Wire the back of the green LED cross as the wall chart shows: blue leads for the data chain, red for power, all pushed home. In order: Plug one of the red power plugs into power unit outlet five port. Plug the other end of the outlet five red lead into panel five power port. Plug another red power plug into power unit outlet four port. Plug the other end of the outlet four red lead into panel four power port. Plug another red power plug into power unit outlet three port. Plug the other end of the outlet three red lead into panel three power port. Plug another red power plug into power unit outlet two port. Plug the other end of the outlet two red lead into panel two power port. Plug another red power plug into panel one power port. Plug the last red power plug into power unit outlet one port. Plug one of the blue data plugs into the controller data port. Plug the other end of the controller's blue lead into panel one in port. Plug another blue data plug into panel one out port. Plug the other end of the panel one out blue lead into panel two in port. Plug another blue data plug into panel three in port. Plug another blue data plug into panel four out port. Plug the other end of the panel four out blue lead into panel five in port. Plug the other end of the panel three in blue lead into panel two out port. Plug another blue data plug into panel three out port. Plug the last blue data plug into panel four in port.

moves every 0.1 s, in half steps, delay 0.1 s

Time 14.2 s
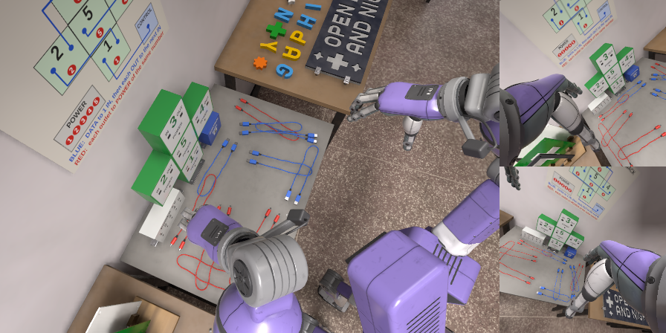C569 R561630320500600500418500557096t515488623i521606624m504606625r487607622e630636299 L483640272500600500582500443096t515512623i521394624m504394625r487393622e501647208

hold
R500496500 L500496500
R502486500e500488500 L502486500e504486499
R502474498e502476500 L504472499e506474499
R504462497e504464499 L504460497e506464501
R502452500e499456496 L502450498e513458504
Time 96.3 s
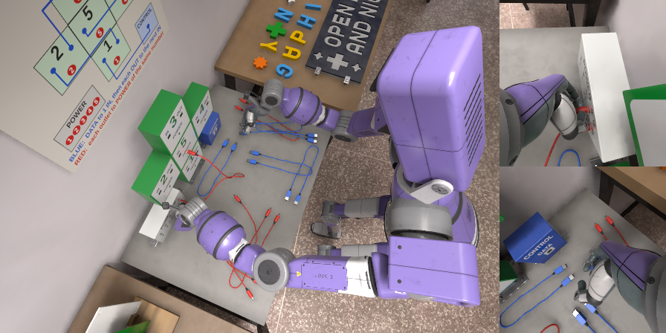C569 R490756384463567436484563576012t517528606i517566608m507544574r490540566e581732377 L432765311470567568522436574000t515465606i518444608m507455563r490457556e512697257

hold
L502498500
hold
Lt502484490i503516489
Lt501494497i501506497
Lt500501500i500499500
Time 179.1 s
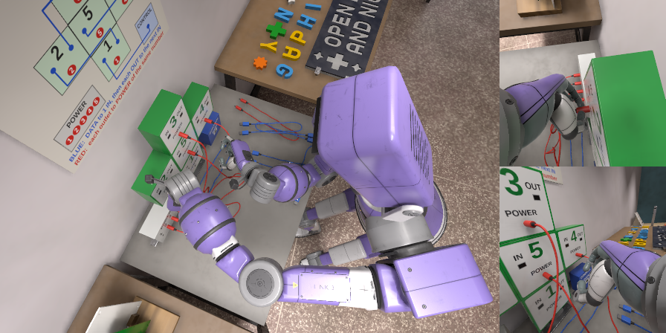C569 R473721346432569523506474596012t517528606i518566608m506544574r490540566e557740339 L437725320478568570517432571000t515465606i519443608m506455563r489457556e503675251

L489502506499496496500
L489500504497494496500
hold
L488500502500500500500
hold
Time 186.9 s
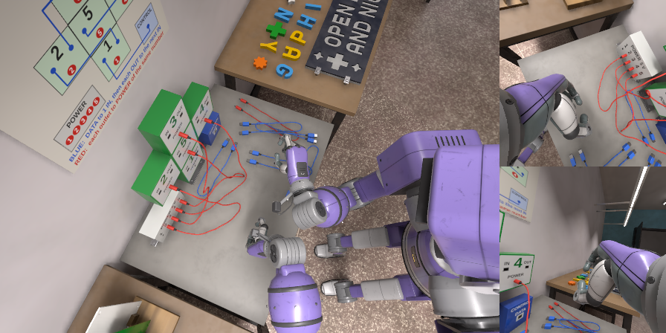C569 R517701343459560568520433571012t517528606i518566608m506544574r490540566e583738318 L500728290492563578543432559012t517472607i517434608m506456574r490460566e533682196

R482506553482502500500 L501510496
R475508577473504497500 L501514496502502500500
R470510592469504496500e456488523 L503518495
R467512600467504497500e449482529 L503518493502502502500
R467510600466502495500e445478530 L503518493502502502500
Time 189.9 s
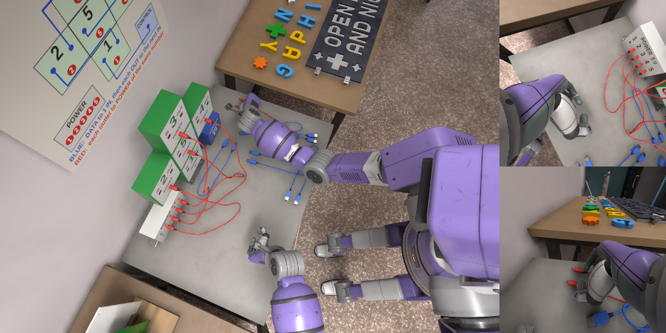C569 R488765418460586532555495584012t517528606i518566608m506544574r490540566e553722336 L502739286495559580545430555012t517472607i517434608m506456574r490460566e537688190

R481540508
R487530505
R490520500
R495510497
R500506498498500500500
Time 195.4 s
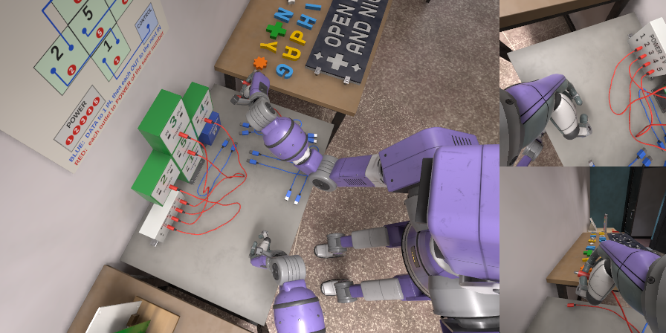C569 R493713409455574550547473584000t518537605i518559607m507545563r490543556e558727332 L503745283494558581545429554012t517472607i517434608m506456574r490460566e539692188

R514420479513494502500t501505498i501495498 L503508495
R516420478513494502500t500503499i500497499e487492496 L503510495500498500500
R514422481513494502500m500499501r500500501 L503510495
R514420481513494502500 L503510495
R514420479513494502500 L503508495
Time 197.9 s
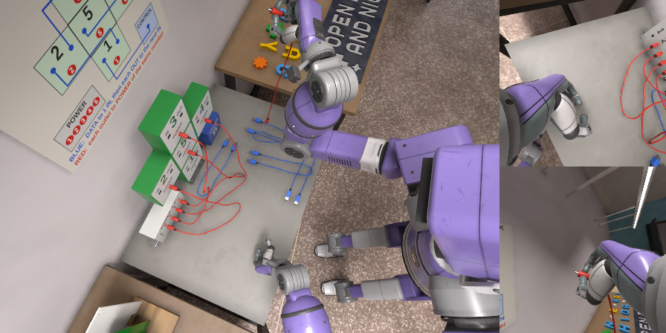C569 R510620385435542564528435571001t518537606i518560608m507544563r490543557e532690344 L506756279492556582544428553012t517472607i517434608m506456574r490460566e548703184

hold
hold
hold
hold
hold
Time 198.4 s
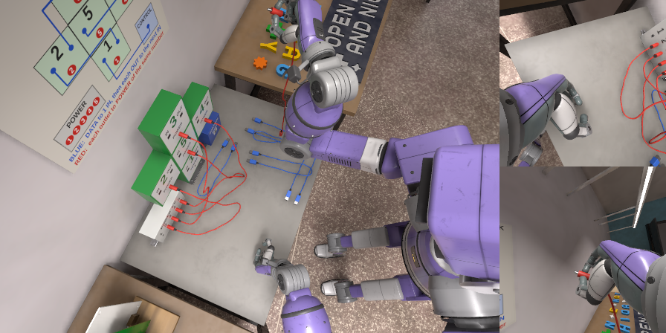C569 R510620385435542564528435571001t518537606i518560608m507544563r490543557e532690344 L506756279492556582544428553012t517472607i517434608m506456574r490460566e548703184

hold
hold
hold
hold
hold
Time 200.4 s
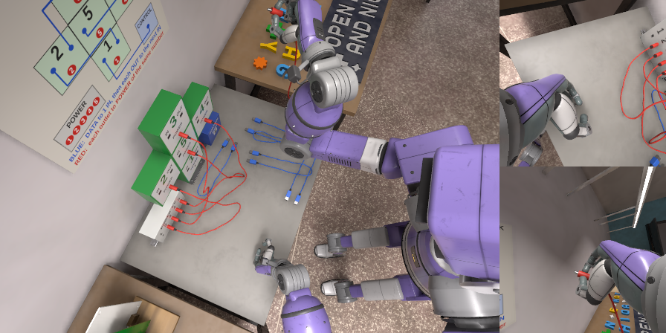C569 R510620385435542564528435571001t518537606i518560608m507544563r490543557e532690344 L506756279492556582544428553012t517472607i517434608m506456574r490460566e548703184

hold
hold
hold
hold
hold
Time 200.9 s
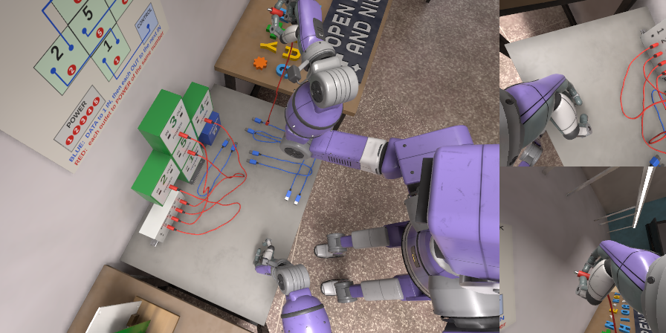C569 R510620385435542564528435571001t518537606i518560608m507544563r490543557e532690344 L506756279492556582544428553012t517472607i517434608m506456574r490460566e548703184

hold
hold
hold
hold
hold
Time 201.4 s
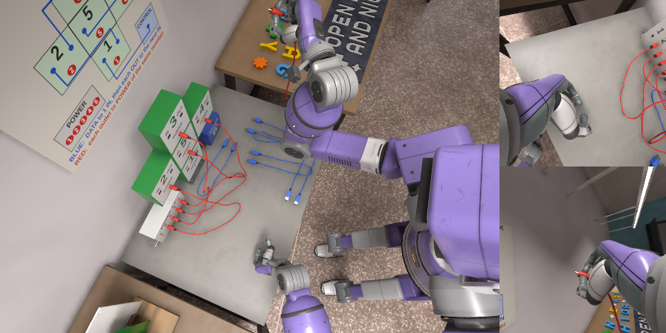C569 R510620385435542564528435571001t518537606i518560608m507544563r490543557e532690344 L506756279492556582544428553012t517472607i517434608m506456574r490460566e548703184

hold
hold
hold
hold
hold
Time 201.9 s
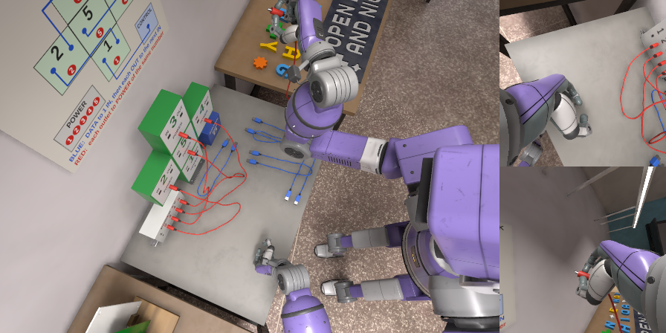C569 R510620385435542564528435571001t518537606i518560608m507544563r490543557e532690344 L506756279492556582544428553012t517472607i517434608m506456574r490460566e548703184

hold
hold
hold
hold
hold
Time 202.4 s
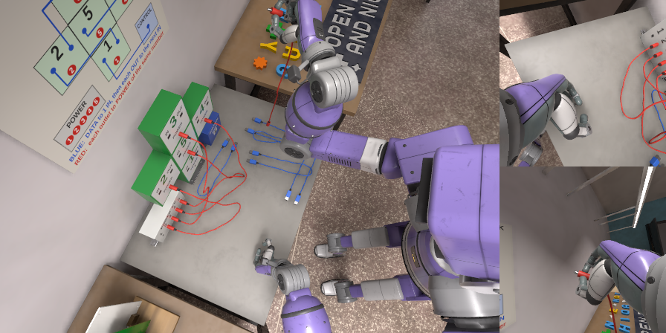C569 R510620385435542564528435571001t518537606i518560608m507544563r490543557e532690344 L506756279492556582544428553012t517472607i517434608m506456574r490460566e548703184

hold
hold
hold
hold
hold
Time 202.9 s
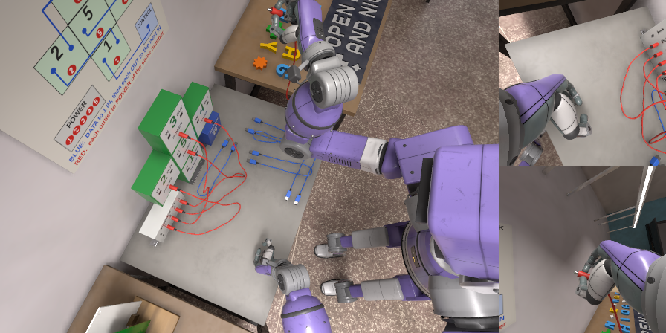C569 R510620385435542564528435571001t518537606i518560608m507544563r490543557e532690344 L506756279492556582544428553012t517472607i517434608m506456574r490460566e548703184

hold
hold
hold
hold
R491500475500492500500 L506500499
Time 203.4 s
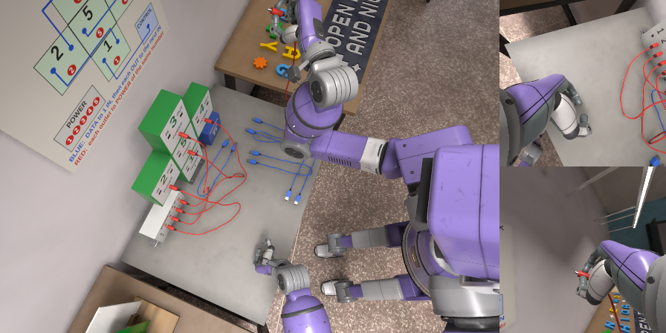C569 R510620385435542564528435571001t518537606i518560608m507544563r490543557e532690344 L506756279492556582544428553012t517472607i517434608m506456574r490460566e548703184

R479500447498482502500 L514500497
R470500420498474502500e472498430 L522498496500502500500
R465500405498470502500e472496424 L525496495500504500500
R463500397498468502500e482494440 L527496494
R463500399496468503500e488494451 L527496494498502500500
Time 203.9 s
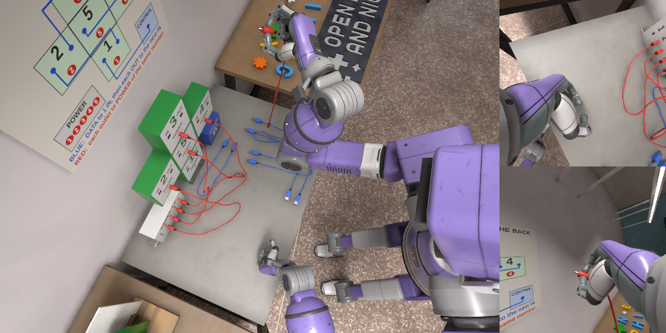C569 R504620369425541552517436575001t518537606i518560608m507544563r490543557e527690333 L510755278493556583545428553012t517472607i517434608m506456574r490460566e549703182

R461502400496468501500t501504498i501496498m500500501e489496445 L528498496498504500500
R461502400496468501500t501503498e490498441 L525498495500504498500e514512491
R461502396496466501500e492500438 L525498495500504498500e518518490
R461502398496466501500e496502440 L527498494500504500500e518516490
R461500400496468503500i500497498e500502441 L528496496e514508491
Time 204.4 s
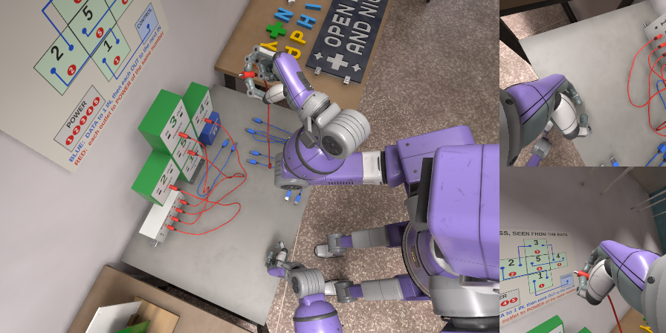C569 R493620342413541527495439579001t519536606i518560608m507544564r490543557e525689318 L517754277496557582546428552012t517472607i517434608m506456574r490460566e552705179

R461500400496468503500e503504444 L526496497500502500500
R461502398496468501500t500504498i501496498e505504452 L526496497500504500500
R461502398496466501500t500505498i501495498m500500499e503502467 L527498494500504500500
R461502400496466501500t500506497i501494497e500500490 L527498494500504498500
R461502398496466501500t500507497r500500499e498496502 L528498496e517514493
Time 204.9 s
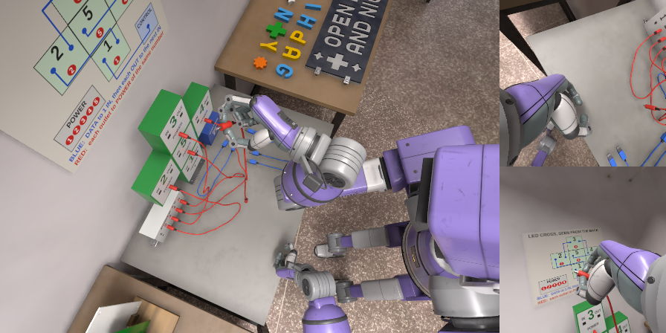C569 R483620314408540499474441576001t519537606i518560608m507544564r490543557e525690305 L524753276498557582548429551012t517472607i517434608m506456574r490460566e555706177

R461500400496468501500i501493496e498494500 L526496497500504500500e521518494
R462502402496468501500t501508496m500501499e499494496 L526496497e521516494
R462504404496468499500e496492511 L525496495500504500500
R466510411496472499500e493486528 L524498495
R477530446495488495500e494494540 L514498497498502500500
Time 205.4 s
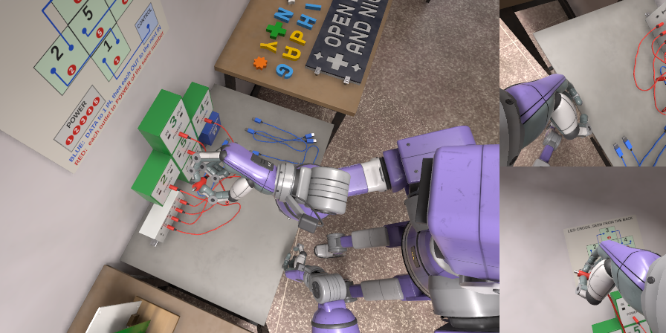C569 R473621286413540471452444568000t518537605i518559607m507545563r490543556e525688305 L532752275501557582549428549012t517472607i517434608m506456574r490460566e560709175

R490556482494502489500e500506541 L508498500498502500500
R503576516494516483500e508524531 L498498502500502500500
R511592536494528481500e516540519 L492498502500502500500
R515598544492532479500e521548512 L490498502500502500500
R515598546492532479500e523548512 L490498502
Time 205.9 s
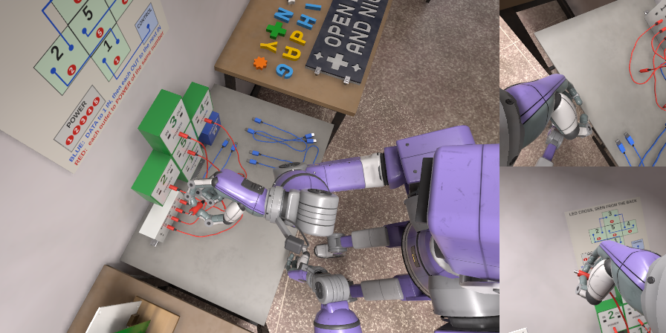C569 R471637282416547474451453573000t519537605i518559607m507545562r490543556e526692314 L533752274502557582550429549012t517472607i517434608m506456574r490460566e560709175

R515598546492532479500e530554496 L491498504500502500500
R516602548489534478500e541570471 L491498504
R515598546490532480500e549572460 L490498502500502500500
R515598544490532480500e554568463 L490498502500502498500
R515598546488532480500e553558471 L490498502
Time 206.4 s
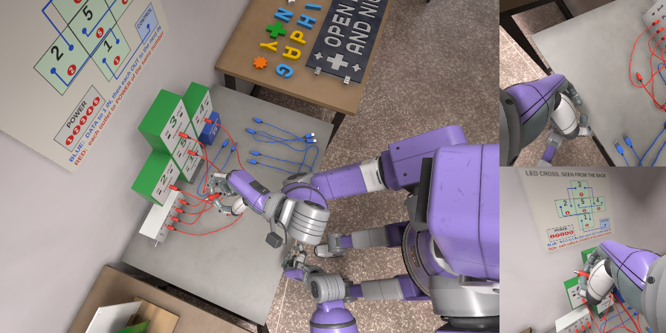C569 R476663295421560492467468589000t519537605i518559607m507545562r490543556e535709310 L531752275504558582551429548012t517472607i517434608m506456574r490460566e558708175

R513598546486530480500e554554473 L491498504500502500500
R513600546486530482500e552548483 L490498502
R515600546486530482500 L490498502500502500500
R515600546484530483500t500506497i501494497 L490498502500502500500
R515600546482528483500t500507497i501493497 L491498504500502500500
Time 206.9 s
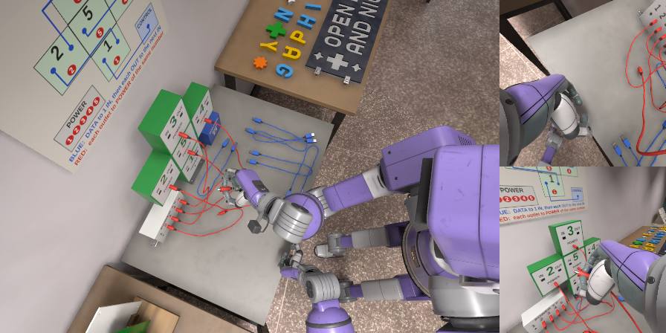C569 R480690307431572504488484598000t519537605i518559607m507545562r490543556e549722305 L528751276505558582552429547012t517472607i517434608m506456574r490460566e556707176

R515598546483528485500t500506497i501494497 L490498502500502500500
R515598546483528485500t500507497i501493497e538526509 L490498502500502500500
R515598544483526487500t500506498e536522515 L490498502500502500500
R515598546481526487500t500505498i501494497e535520513 L490498502
R515596546479526488500t501504498i501495497e531516514 L493498504500502500500
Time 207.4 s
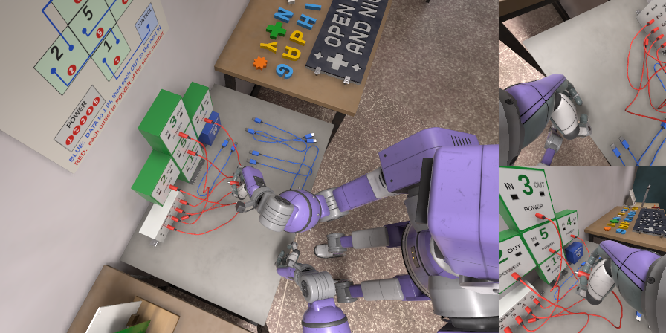C569 R484716319443582507512500599000t518537606i518560608m507545562r490543556e560730307 L526751276507558581552428546012t517472607i517434608m506456574r490460566e555706177

R513596546480524490500t501505497i501494497e529514514 L493500504
R505588544482522491500t501506497e522512508 L492500502500502500500
R496580542484518493500t500507496i501493496e511506504 L492500502
R476560533489512496500t500508496 L494498501
R457544531
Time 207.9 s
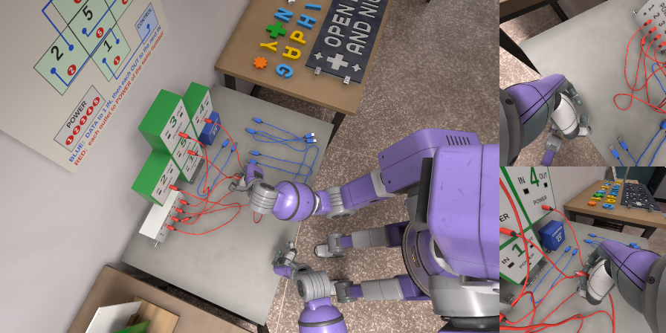C569 R486741331451587503532515593000t518537606i518559608m507545562r490543556e566733309 L524750277508558581553428546012t517472607i517434608m506456574r490460566e554706178

R446530527t501507497
R440524524500500500500
R438522525
R438522525
R440522524
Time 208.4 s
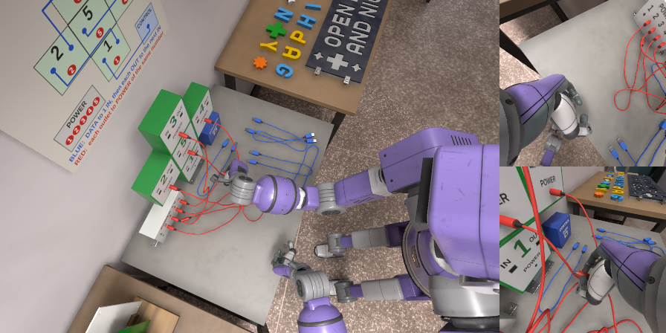C569 R473750338452588502535517592000t518537606i518559607m507545562r490543556e558729311 L523750277508558581553428546012t517472607i517434608m506456574r490460566e554705178

R439520522e455470519
R439520522e453464532
R444518524e455462531
R457514519
R470510512
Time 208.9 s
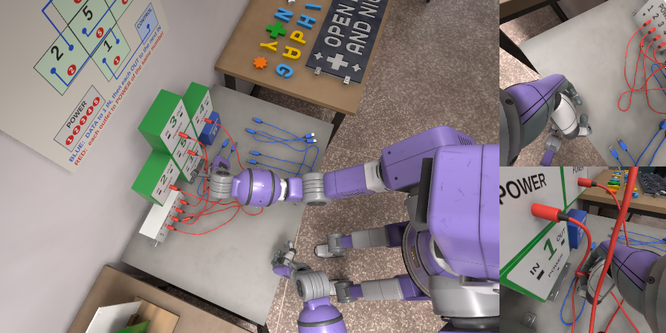C569 R457756344452588502535517592000t518537605i518559607m507545562r490543556e546720317 L523750277508558581553429546012t517472607i517434608m506456574r490460566e554705178

hold
Rt501505498i501495498
R500500500t500503499i500497499
Rm500499501r500500501
hold
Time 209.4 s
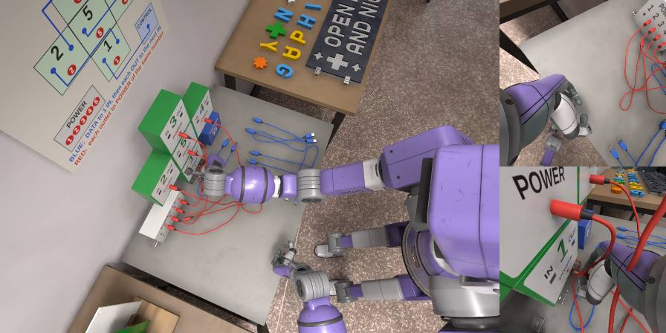C569 R453757346452588502535517592001t518537606i518560608m507545562r490543556e543717318 L523750277508558581553428546012t517472607i517434608m506456574r490460566e554706178

R498500500
R494502501
R488504502
R485502505
R487502505500498498500
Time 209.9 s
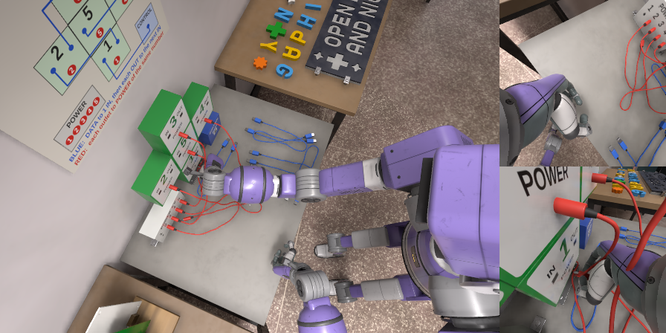C569 R452758346452588502535517592000t518537606i518560608m507544563r490543556e542716318 L523750277508558581553428546012t517472607i517434608m506456574r490460566e554705178

R493500504
hold
hold
R498496500500502500500
R496494501500504500500
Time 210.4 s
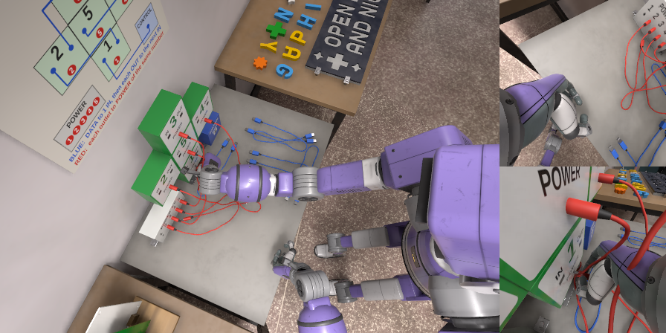C569 R450758347453588502534516592000t518537606i518560608m507544563r490543556e540714318 L523750277508558581553428546012t517472607i517434608m506456574r490460566e554705178

hold
hold
Rm500500501
Ri501496498r500500501
Rt501504498i501495498
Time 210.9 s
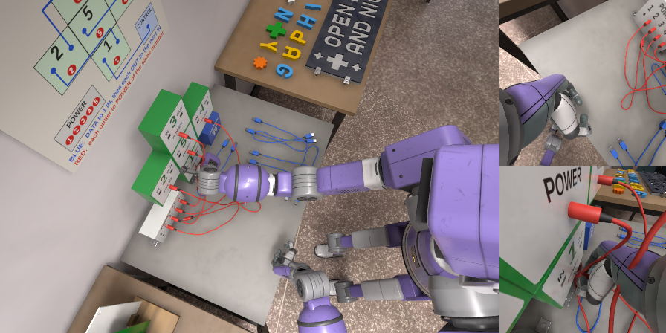C569 R450757347453588503536517592000t518537606i518560608m507544564r490543557e539713318 L523750277508558581553428546012t517472607i517434608m506456574r490460566e554706178

R498498500500502502500t501507496i501492496
R496498501t502512493i502488493
R492498502500504500500t502514492i503486492m500500499r500500499
R488498502500506500500t502516491i503485491
R486498503500506500500t503518489i504483489
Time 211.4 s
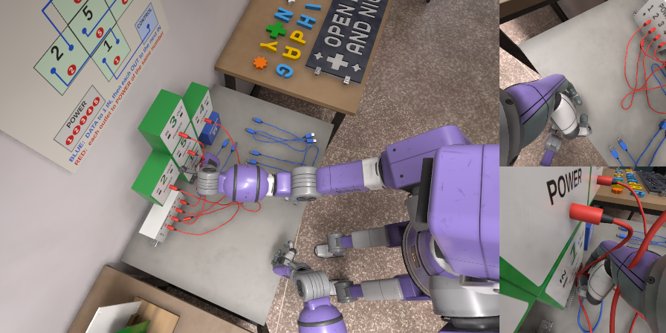C569 R449757347453588504538517591000t517538605i518559608m507544564r490543557e538712318 L523750277508558581553428546012t517472607i517434608m506456574r490460566e554706178

R486496503500506498500t504519488i504481488
R486496501500510498500m500501499
R486496501500510500500
R489494504500502502500
R489494506500492502500
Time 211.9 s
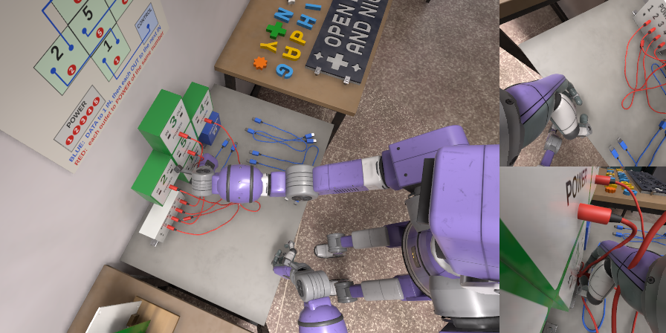C569 R448757347454588507545516588000t516538605i518560608m507545563r490543556e534706317 L523750277508558581553429546012t517472607i517434608m506456574r490460566e554705178

R489496508500486502500
R491498508500486502500
R489500504500496502500
R488500502500506500500
R490498500
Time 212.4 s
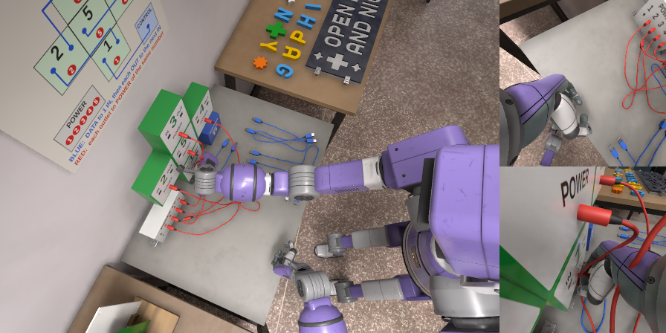C569 R448757348453588504540517590000t516538605i518560608m507545562r490543556e536709318 L523750277508558581553429546012t517472607i517434608m506456574r490460566e554705178

R490496502
R490496502500500500500
hold
hold
R489496504504504509500
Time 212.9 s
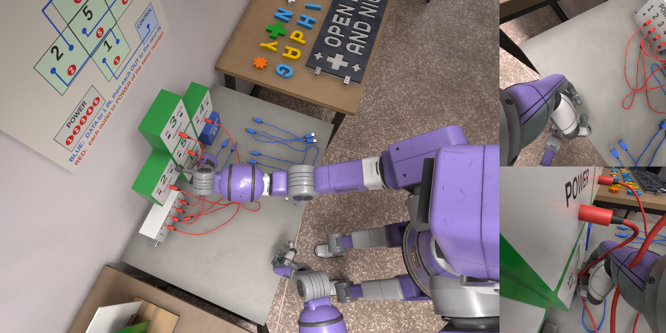C569 R448757348453588505542517589000t516538605i518560608m507545562r490543556e535708317 L523750277508558581553429546012t517472607i517434608m506456574r490460566e554706178

R487496505507510515500t506520487i505480486r500501499
R486496503506514511500
R484496503503512504500t505520487
R485494505500502502500
R487492509501492504500
